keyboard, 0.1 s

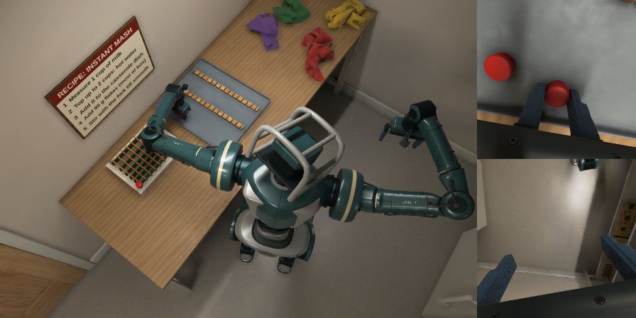R 547 1218 601, 0 100 0, -96 0 27, 110. L -330 1558 928, -1 100 0, 80 1 -60, 29. Base. Camera 2379, -3 91 40, 100 3 0

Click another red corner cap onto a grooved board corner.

L> a6 r12 s2 x29
